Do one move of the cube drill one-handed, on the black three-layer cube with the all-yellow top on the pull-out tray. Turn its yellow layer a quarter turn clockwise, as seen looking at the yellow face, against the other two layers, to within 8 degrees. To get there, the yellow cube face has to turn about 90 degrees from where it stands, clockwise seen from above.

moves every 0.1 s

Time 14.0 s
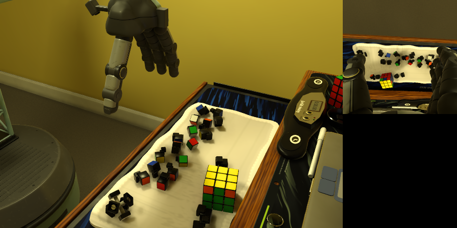C532 R481576401500600500548500588152t500408676i530590678m500590678r470590678e399430424

hold
R501500498t500503500i500497500m500497500r500497500
R503501495500499498500t500507500i500493500m500493500r500493500
R506503491499498496500t500510500i500490500m500490500r500490500
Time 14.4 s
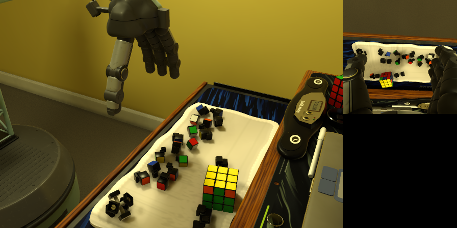C532 R482577400502600500547499588148t500413677i530585679m500585679r470585679e399430424

R509503487498497495500t500510499i500490499m500490499r500490499
R512504485498497494500t500509499i500490499m500490499r500490499
R513505484498497493500t500507500i500490500m500490500r500490500
R512505483498497493500t500507500i500490500m500490500r500490500
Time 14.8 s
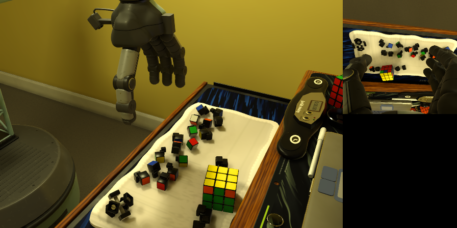C532 R487578394509600497544498590127t500422676i530573678m500573678r470573678e398432421

R512505483498496493500t500507500i500489500m500489500r500489500
R513506483498496493500t500507500i500489500m500489500r500489500
R513506483498496493500t500508499i500489500m500489500r500489500
R512506483497497493500t500508499i500489500m500489500r500489500
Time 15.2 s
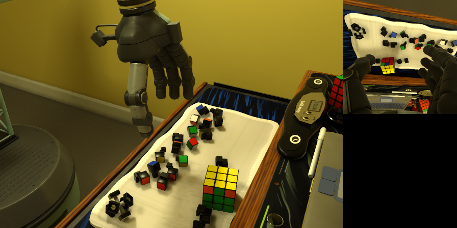C532 R493581385520598495537497593103t500432676i530558678m500558678r470558678e397436415

R512505482497497493500t500509499i500488500m500488500r500488500
R513506483497497493500t500509500i500495500m500495500r500495500
R513507483497496493500t500510500i500495500m500495500r500495500
R512507483497496493500t500511500i500496500m500496500r500496500
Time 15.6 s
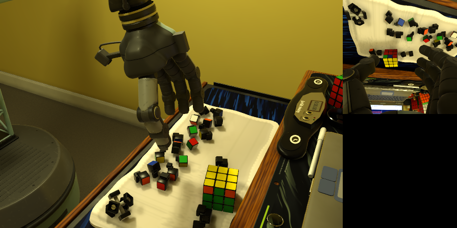C532 R499584378530595492532498595084t500442676i530550678m500550678r470550678e397440411

R512507483497497493500t500510500
R512507483497497493500t500502500i500497500m500497500r500497500
R512506484497497493500t500510499i500493499m500493499r500493499
R511506485497497494500t500502500i500499500m500499500r500499500
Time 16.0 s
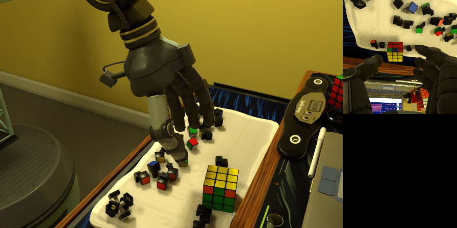C532 R504587370539592490528499596070t500450675i530544678m500544678r470544678e396445406

R509505488498498495500t500505500i500499500m500499500r500499500
R507504492498499496500t500500501i500503501m500503501r500503501e503505498
R504502493498499497500e504502501
R503501496t500499500i500502500e503501501
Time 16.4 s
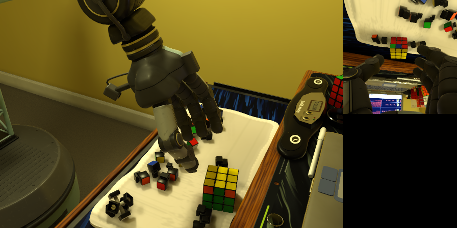C532 R507588367544589488525500597071t500451676i530546678m500546678r470546678e397448404

Rm500501500r500501500e501500501
hold
hold
R501500500
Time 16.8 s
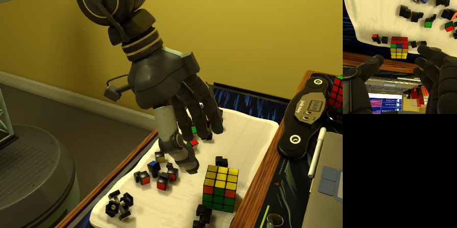C532 R507588366544589488526500597072t500451676i530547678m500547678r470547678e397448404

R509502498501500503500
R517504495502500507500
R521508493503500510500
R520511493503500511500
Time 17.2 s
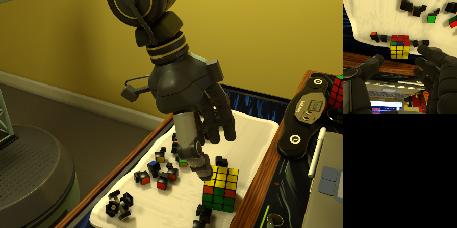C532 R514591364534594492525499597072t500451676i530547678m500547678r470547678e403455403

R517513495503500511500
R514515496503500512500
R509517497503500512500
R506518498503500511500
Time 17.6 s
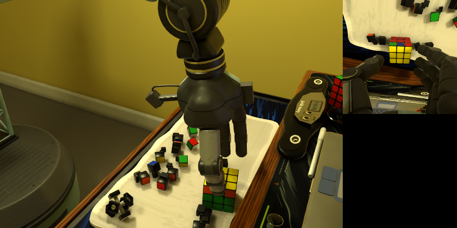C532 R519597363519598496525499597072t500451676i530547678m500547678r470547678e414469403

R503517498503500510500
R502514499502500508500
R501510500501500505500
R500506501
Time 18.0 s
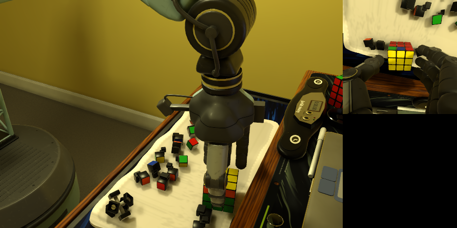C532 R519603363507600500525498597072t500451676i530547678m500547678r470547678e421480404

R500503500
hold
hold
hold
Rt500510500m500488500
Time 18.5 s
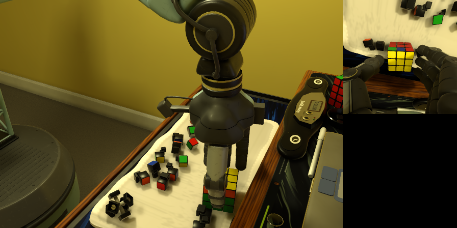C532 R519604363507600500525498597072t500451676i530547678m500546678r470547678e421480404

hold
Rm500489500
Rm500489500
Rt500503500m500489500
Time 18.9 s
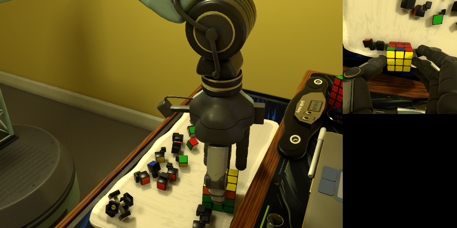C532 R519604363507600500525498597053t500459676i530547678m500536679r470547678e421480404

Rt500505500m500489499
Rt500508500
Rt500510499
Rt500512498
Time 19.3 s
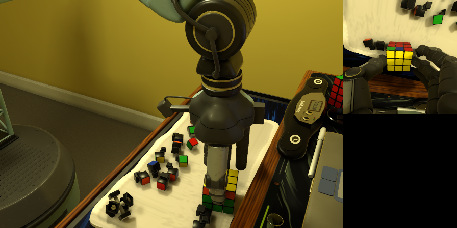C532 R519604362507600500525498597051t500460677i530547678m500535680r470547678e421480404

Rt500513497
hold
hold
R500491500500502500500
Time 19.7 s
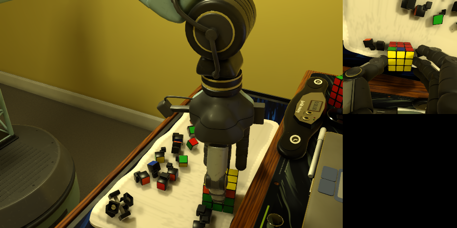C532 R519604362507600500525498597051t500462676i530547678m500537680r470547678e421480404

R501481499500505501500
R503474498500507501500
R505475497501509501500
R506479494501510502500
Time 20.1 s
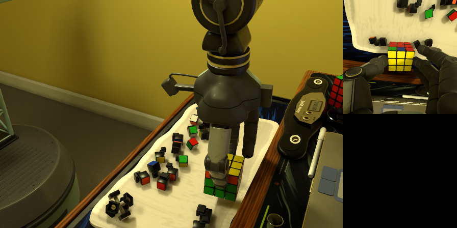C532 R521593361506600500537498593051t500463676i530547678m500537680r470547678e422476406

R508484492501509502500
R508492493500507501500
R507497494500506501500
R505498496500506501500
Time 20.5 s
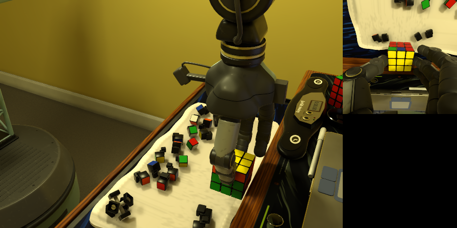C532 R524590358504600500546498589051t500463676i530547678m500537680r470547678e425480408

R504500498500507500500
R502500499499512500500
R501500499499516500500
R501501500499518500500
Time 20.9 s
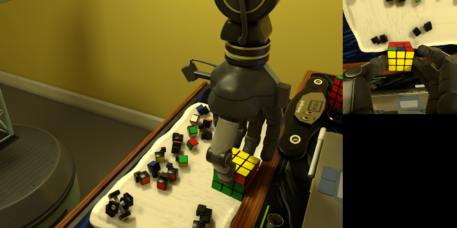C532 R525590358503600499563499578051t500463676i530547678m500537680r470547678e427481410

R500501500499517500500
R500501500500510500500
R501500500500503500500
hold
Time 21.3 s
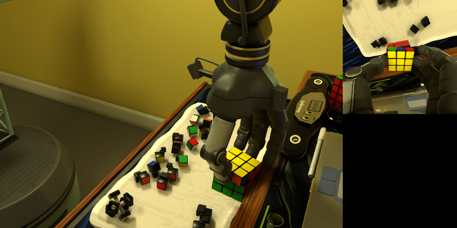C532 R525591358503600498572499569051t500463676i530547678m500537680r470547678e428480411

R500499500
R500500500500501500500
R500499500500509500500
R500499500499518500500
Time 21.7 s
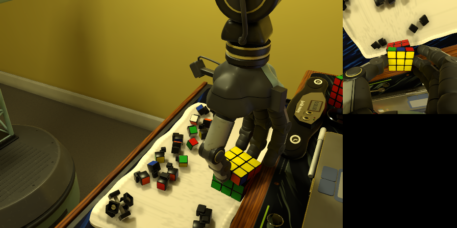C532 R525590358502600498578500563051t500463676i530547678m500537680r470547678e428480411

R500499499499527500500
R501499499499535500500
R501500499499539501500
R501500499498539501500
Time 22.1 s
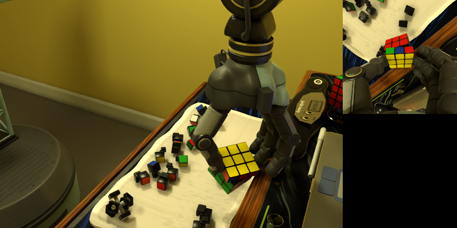C532 R525590358500600496599501517051t500462676i530547678m500537680r470547678e431480415

R501501499498539501500
R502500500499539500500t500498500
R502501499499537500500t500498500
R501501497499533500500
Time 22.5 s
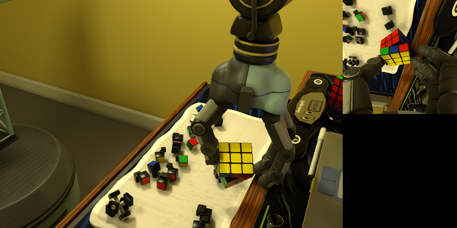C532 R525590358496600495593502463054t500456676i530547678m500533680r470547678e435482420

R500500499499525501500t500506500
R500500499499517501500t500513499
R501501500499509500500t500518498
R500501500t500507499
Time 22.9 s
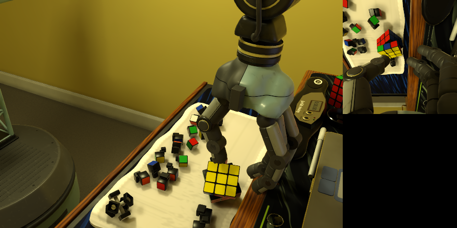C532 R525590358495600495583501444035t500467675i530547678m500526678r470547678e437484421

Rt500498500
Rt500494501
R500500500t500494501
hold
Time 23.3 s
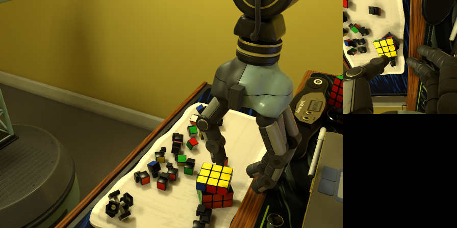C532 R525590358495600495583501444039t500463676i530547678m500525678r470547678e437484421

hold
hold
hold
hold
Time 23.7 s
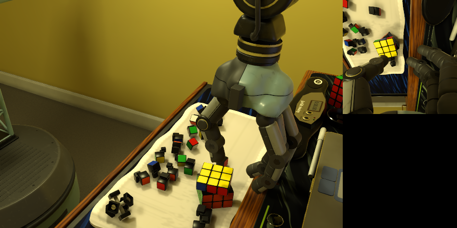C532 R525590358495600495583501444040t500462676i530547678m500525678r470547678e437484421

hold
hold
hold
hold
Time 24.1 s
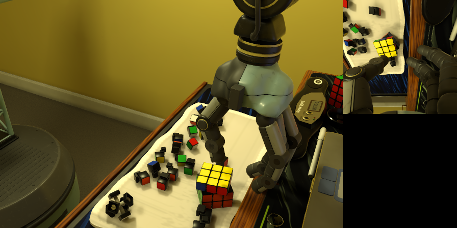C532 R525590358495600495583501444040t500462676i530547678m500525678r470547678e437484421

hold
hold
hold
R498498501501494500500t500496500i500494500m500515500r500494500
R495496503501486500500t500492500i500497500m500518500r500497500
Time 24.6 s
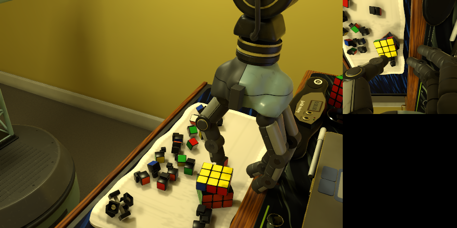C532 R525590358495600495585502447043t500461676i530546678m500528678r470546678e436483421

R492493504502477500500t500490500i500501500m500519500r500501500
R490493506502470499500
R490494507502466499500
R491495508502464499500m500502500
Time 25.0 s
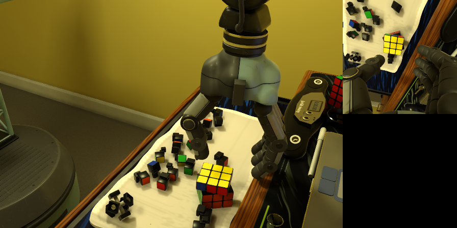C532 R522588360497600496598502480069t500453676i530546678m500546678r470546678e431474419

R492498507502463499500
R493500506501463499500
R495503505501463499500
R496505504500462498500
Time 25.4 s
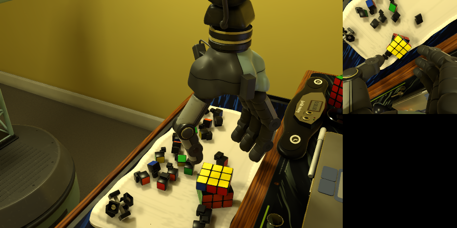C532 R518587363501600497594500534071t500452676i530546678m500546678r470546678e425469415

R496507503500462498500
R497508503500463498500e486503483
R498512503500463498500
R498513501499465498500
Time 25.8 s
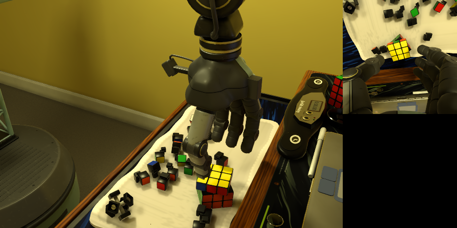C532 R517592364505600499555498584071t500452676i530546678m500546678r470546678e420470408

R499514500499475498500
R500516501499486499500
R500517500500494500500
R500515500
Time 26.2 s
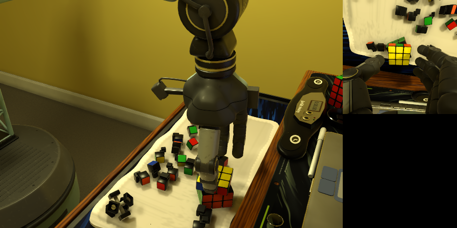C532 R517598365507600500531498595071t500452676i530546678m500546678r470546678e419474405

R500513500
R499511500
R500507500
R500505500
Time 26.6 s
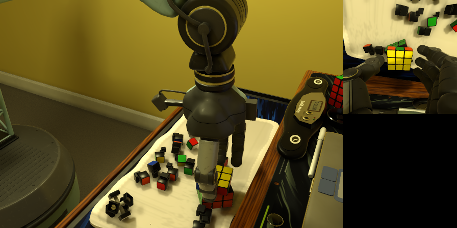C532 R517603364507600500531498595071t500452676i530546678m500546678r470546678e420477404

hold
hold
hold
Rt500509500m500489500
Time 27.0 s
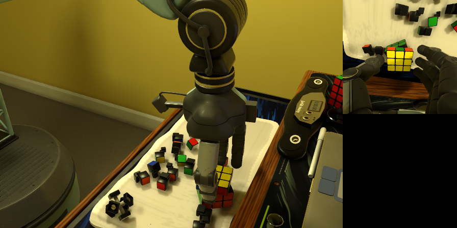C532 R517604365507600500531498595071t500452676i530546678m500546678r470546678e420477404

hold
Rm500489500
Rm500489500
Rt500503500m500490500
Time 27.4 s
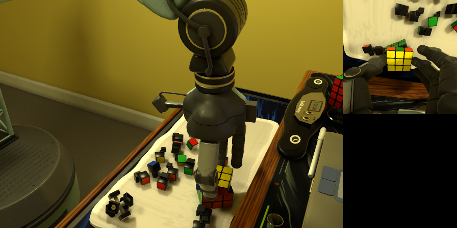C532 R517604365507600500531498595053t500459676i530546678m500535679r470546678e420477404

Rt500505499m500489500
Rt500508498m500489499
Rt500511498
Rt500513497
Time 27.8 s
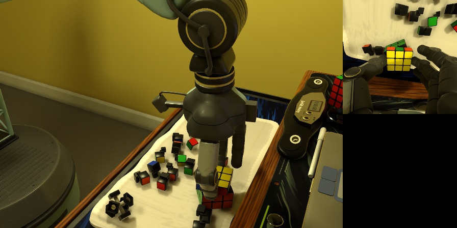C532 R517603365507600500531498595051t500460676i530546678m500535680r470546678e420477404

Rt500514497
hold
hold
R500494500
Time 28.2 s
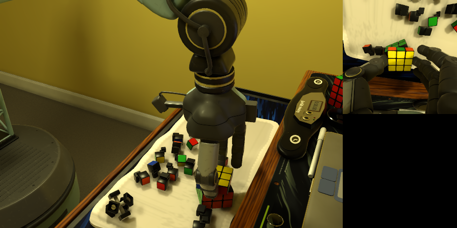C532 R517603364507600500531498595051t500462675i530546678m500537680r470546678e420477404

R500486500
R500479500500502500500
R500477500500506500500
R501479499500511500500
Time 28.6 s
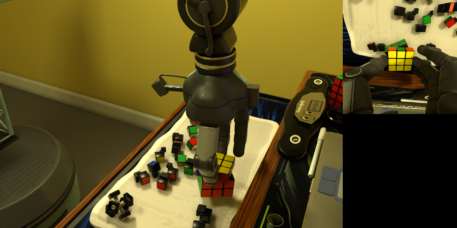C532 R517595364507600499537498593051t500463675i530546678m500537681r470546678e419472406

R502482499500516500500
R503487498500519500500
R504491496500519500500
R506493495500519500500
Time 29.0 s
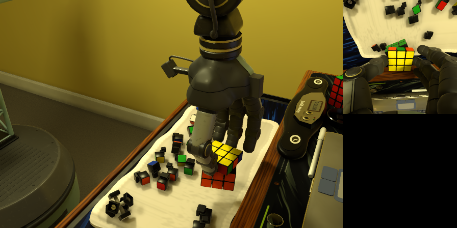C532 R518590363507600498558498581051t500463675i530546678m500537681r470546678e420469409

R506496494500519500500
R508498493500518500500
R510499492500516500500
R510500492500510500500
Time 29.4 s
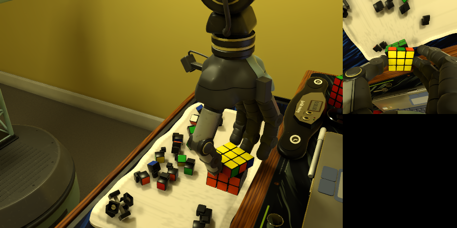C532 R522589360506600496579498561051t500463675i530546678m500537681r470546678e424472412

R508501493
R506500496501503502500
R504500499501506503500
R502501499501510502500
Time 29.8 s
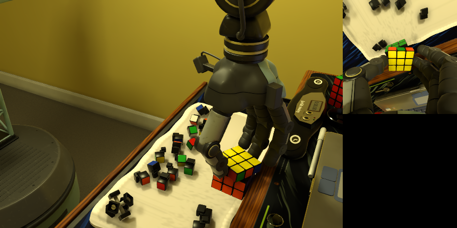C532 R525589358503600497583499555051t500463675i530546678m500537681r470546678e428478412

R500501499500514501500
R500501499499515500500
R501501501499513500500
R500500501500508500500
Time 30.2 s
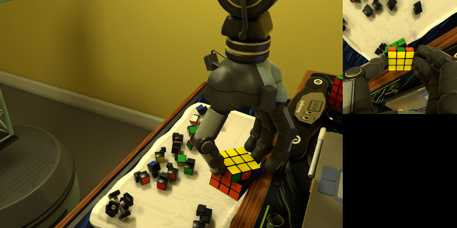C532 R524590358501600496593500537051t500463675i530546678m500537681r470546678e429478414

R500501500500503500500t500497501
Rt500496501
Rt500495501
R500500500500501500500t500501500
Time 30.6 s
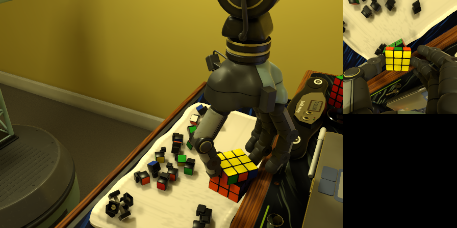C532 R524590358501600496593500536052t500456677i530546678m500532680r470546678e430479414

R500499500500505500500t500506499
R501499500500509500500t500512498
R501499500500511500500
R500500500500510500500
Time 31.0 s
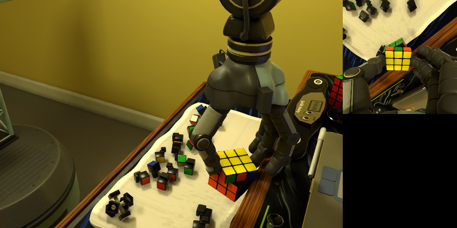C532 R524590358501600496597500523051t500457676i530546678m500532680r470546678e431479415

R500500500499506500500t500507499
Rt500510498
Rt500513497
Rt500516497
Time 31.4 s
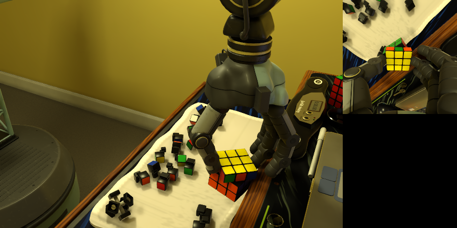C532 R524590358501600495598500520051t500459676i530546678m500533680r470546678e431479416

R500500501t500519496
R496499505500494500500t500520496
R491499510501487499500
R486499513501479498500
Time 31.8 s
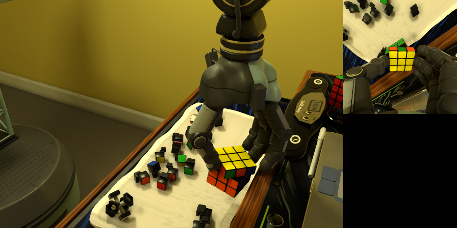C532 R522590361502600496594499533051t500466675i530546678m500540681r470546678e429475415

R485500513500472497500t500495501
R488502510499469497500t500490501
R492505507499470497500t500487501
R495511504499474498500t500492500e487501485
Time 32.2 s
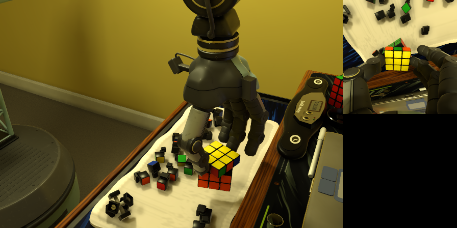C532 R518592365508600496571497570053t500453677i530546678m500530679r470546678e421467412

R497515502499479498500t500500499
R499518501500488499500t500510498m500493499
R500519500
R501517500
